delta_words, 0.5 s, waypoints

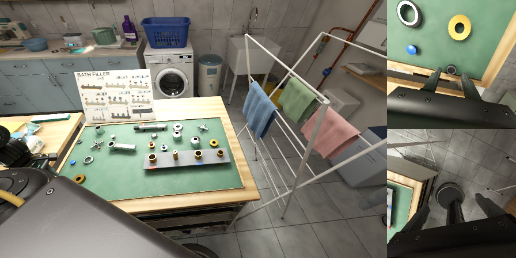R 394 328 57, 0 100 0, 64 0 -77, 110. L -598 603 283, 0 100 0, 12 0 -99, 48. Base. Camera 654, 0 72 69, 100 0 0

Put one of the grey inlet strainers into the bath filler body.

R right 0 L right 2 down 22 B500500500
